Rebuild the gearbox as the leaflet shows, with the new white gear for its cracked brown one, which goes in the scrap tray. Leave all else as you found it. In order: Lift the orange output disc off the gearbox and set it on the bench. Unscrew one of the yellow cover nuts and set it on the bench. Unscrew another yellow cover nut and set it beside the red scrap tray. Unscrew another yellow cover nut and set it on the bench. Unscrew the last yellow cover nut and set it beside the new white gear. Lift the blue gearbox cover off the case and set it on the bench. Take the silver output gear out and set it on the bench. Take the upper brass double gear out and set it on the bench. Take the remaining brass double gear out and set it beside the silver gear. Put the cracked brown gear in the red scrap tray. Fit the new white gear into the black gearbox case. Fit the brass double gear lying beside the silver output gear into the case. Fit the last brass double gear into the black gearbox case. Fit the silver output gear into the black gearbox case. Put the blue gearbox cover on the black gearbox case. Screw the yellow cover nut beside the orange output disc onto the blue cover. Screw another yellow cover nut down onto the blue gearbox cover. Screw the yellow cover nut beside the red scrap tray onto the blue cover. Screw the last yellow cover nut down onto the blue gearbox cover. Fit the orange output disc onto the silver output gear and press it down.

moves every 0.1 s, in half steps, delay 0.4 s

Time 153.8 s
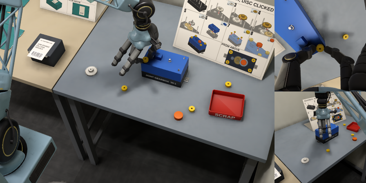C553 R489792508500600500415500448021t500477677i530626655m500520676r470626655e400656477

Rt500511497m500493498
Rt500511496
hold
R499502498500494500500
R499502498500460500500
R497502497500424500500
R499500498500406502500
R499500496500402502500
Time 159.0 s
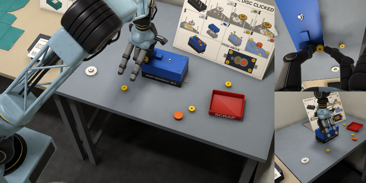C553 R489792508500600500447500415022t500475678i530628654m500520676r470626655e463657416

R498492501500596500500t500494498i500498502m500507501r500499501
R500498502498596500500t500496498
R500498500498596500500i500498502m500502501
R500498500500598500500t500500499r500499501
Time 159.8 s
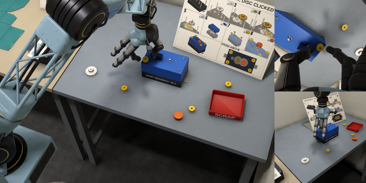C553 R489790508500600500400500500035t500470676i530626656m500529678r470625656e451649425

R500500500499598498500
R500498500500598500500
R500500500500598500500
R502500499500598500500
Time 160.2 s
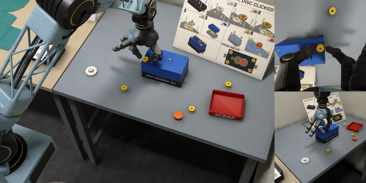C553 R489792508500600500426499567033t500471676i530625657m500527678r470625657e445647432

R500500502500596500500
R500496500500598500500e474494525
R500490498500598500500
R500486500500598500500
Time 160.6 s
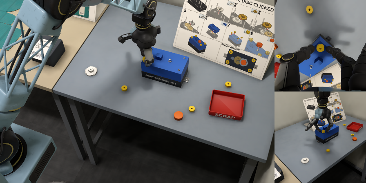C553 R489792508500600500490500599033t500471676i530625657m500527678r470625657e438645439

R498492500500598500500
R500496500498598500500
R500500500498598500500
R500500500500598500500
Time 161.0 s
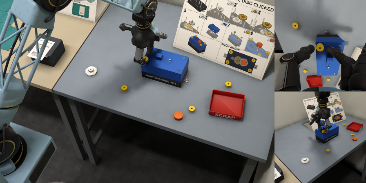C553 R489791508500600500559500581033t500471676i530625657m500527678r470625657e431644444

R500502500500598498500
R500504498500598500500
R498508500500598500500
R500510500500598500500
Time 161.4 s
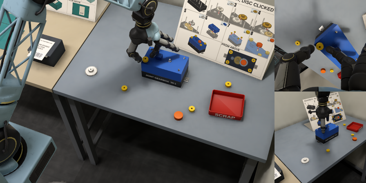C553 R489790508500600500596500528033t500471676i530625657m500527678r470625657e426644449

R500508500498598500500
R498504500498598500500
R498502500500598500500
R498500500500598498500
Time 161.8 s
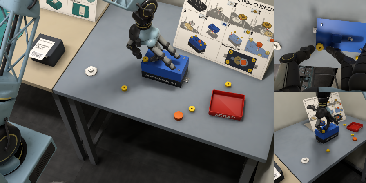C553 R489791508500600500585501448033t500471676i530625657m500527678r470625657e418646458

R500500500500598500500
R498500501498596500500
R500500500498596500500
R498500500500598500500
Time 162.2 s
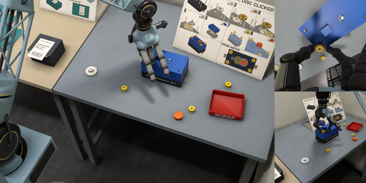C553 R489792508499600500537500407033t500471676i530625657m500527678r470625657e413648463

R500502500500598500500
R500502502500594500500e473520529
R500502502500564500500
R500500498500528500500
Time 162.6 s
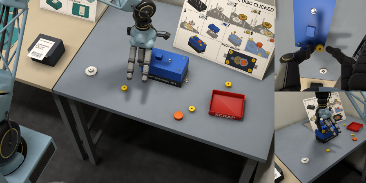C553 R489792508500600500457500410033t500471676i530625657m500527678r470625657e404652472

hold
hold
Rt500503500i500502498m500496500r500502499
Rt500506501m500493498
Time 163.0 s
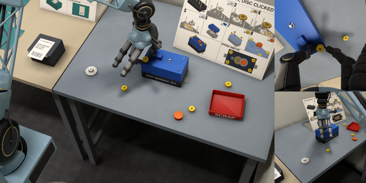C553 R489792508500600501415500448033t500471676i530625657m500527678r470625657e400655476

Ri500502498m500493498
Rt500506500i500502498m500493498r500502498
Rt500505500m500493498
Rt500508499m500493498
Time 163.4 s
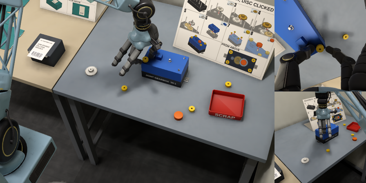C553 R489792508500600500415500448031t500472676i530625656m500525678r470626656e400655477

Rt500509498
Rt500510497i500502498
Rt500512496
R498500500t500512495
Rt500513495i500502498
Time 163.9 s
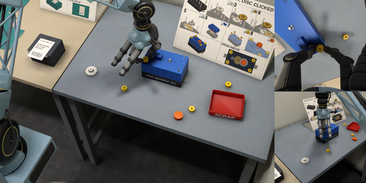C553 R489792508500600500415500448020t500478677i530626656m500521677r470628654e400655476

hold
R496500499500494500500
R496500499500460500500
R499500498498424500500
R499498498498406500500
R497498497500402500500
R499500496500400502500
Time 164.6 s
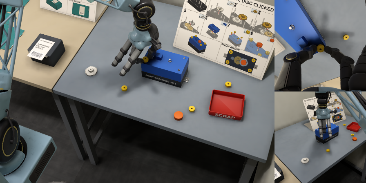C553 R489792508500600500421501439020t500478676i530627655m500522677r470628654e401655475

R499500496500400502500
R499500496500400500500t500501500i500502498
R499498496500400500500t500502500
R501500496500400500500t500503499
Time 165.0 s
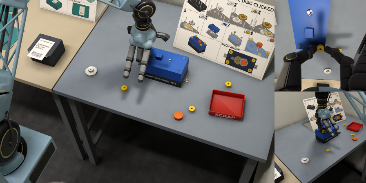C553 R489792508500600500480500402020t500478676i530627655m500521677r470628654e408650469

R500500498500400500500t500506498
R500500498500400500500t500509497
R500500498500400500500t500512495
R502500499500400500500
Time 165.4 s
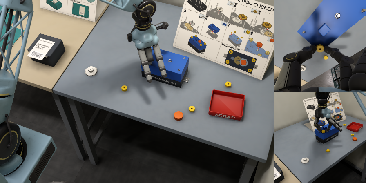C553 R489792508500600500551500414021t500476677i530628654m500520677r470628654e415647462

R502500499500400500500
R503498497500402500500t500502500
R505498497500402502500t500503500
R504500499500400502500t500504500
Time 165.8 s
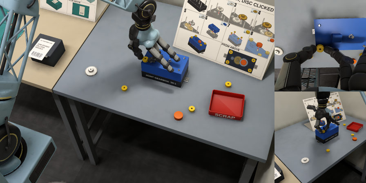C553 R489792508500600500596500471020t500478676i530628654m500521677r470628654e421645455

R502500499500400500500t500507499
R500500500502400500500t500510498
R502500500500400500500t500511497
R502500500500400500500
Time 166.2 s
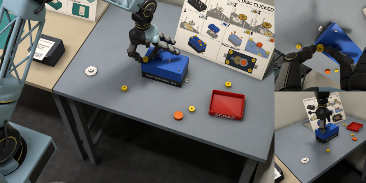C553 R489792508500600499590500543020t500476677i530628654m500520676r470628654e428645449

R502500500500400500500e537504464
R502500500500400500500t500502498
R502500500500402500500
R500500502500402502500t500501498
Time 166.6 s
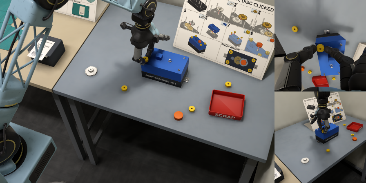C553 R489792508500600500538500593020t500478677i530628654m500521677r470628654e434645443

R500500500500400502500t500503497
R500500498502400500500t500505497
R500500498502402500500t500507497
R500500498500402500500
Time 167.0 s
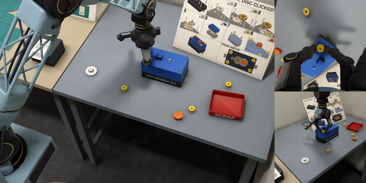C553 R489792508500600499466501594021t500477676i530628654m500521677r470628654e441646436

R500500498500402500500
R499500498500402500500
R499500498500402500500t500502501
R500500498498402500500t500504502
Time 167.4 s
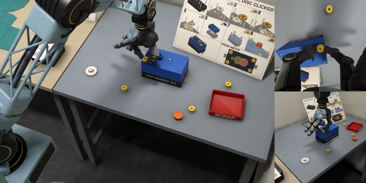C553 R489792508500600500411500546020t500478675i530628654m500521677r470628654e448648429

R500500498498404501500
R500502498500406502500e541526464
R500502498500408500500t500507499
R500502498500438500500t500509497
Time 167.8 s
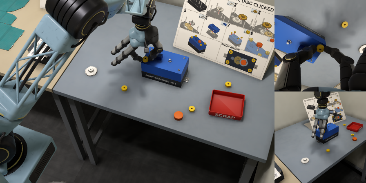C553 R489792508501600500403500474020t500477676i530628654m500520677r470628654e455651423

R498502500500474502500
hold
R499502498500502500500
Rt500501498
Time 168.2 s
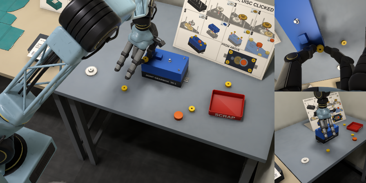C553 R489792508501600500436500423020t500477678i530628654m500520677r470628654e462656417

Rt500500498m500494498
R499502498500490500500t500501499m500498499
R499502498500478500500t500501500m500501500
R500502500500476502500t500501501
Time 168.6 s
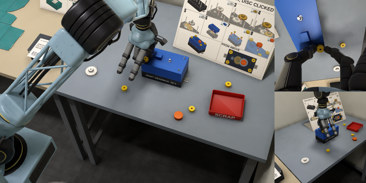C553 R489792508500600500438500421020t500478677i530628654m500521677r470628654e463656416

R500500500500484502500m500502500
R500496500500522500500t500501500m500502500
R498490500500566498500t500499500m500503501
R498488501500590500500t500494499i500499501m500507501r500499501
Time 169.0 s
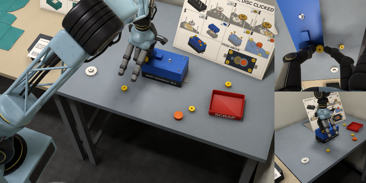C553 R489792508500600500449500414022t500475677i530628654m500521676r470628654e464657415

R498492501500596500500t500492498i500498502r500498502
R500496500500596500500t500495499i500497502
R500498500500596500500t500498499i500498502m500501501r500498502
R500498500500596500500t500501500i500499501
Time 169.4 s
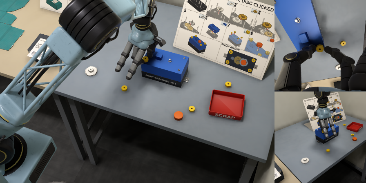C553 R489790508500600500420500439027t500474678i530628654m500524677r470628654e460654418

R502504500500596500500i500502498m500498501
R500510502500596500500i500501499r500499501
R500512502498596500500m500499500
R500506502498596500500i500502498
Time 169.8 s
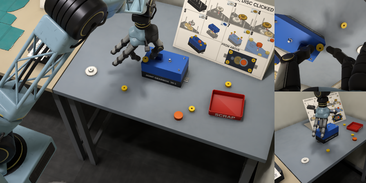C553 R489790508500600500400500507036t500470676i530624658m500528678r470626656e452649425

R500500500500596500500i500502498e471490526
R500498498500598498500
R502500499500598498500
R500500502500598500500
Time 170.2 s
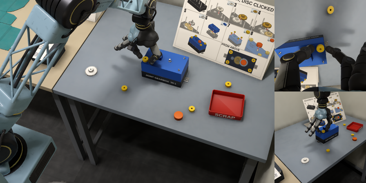C553 R489792508500600500424500565033t500471676i530623658m500527678r470625657e447648430

R500498500500598500500
R500496500500598500500
R500490500500598500500
R500488500500598500500
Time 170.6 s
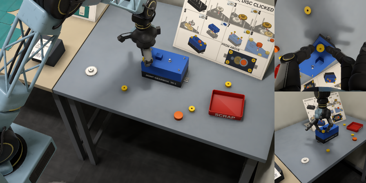C553 R489792508500600500497500600033t500471676i530623659m500527678r470625657e439645438

R500492500500598500500
R500496500500598500500
R500498500498598500500
R500498498498598500500e473502527
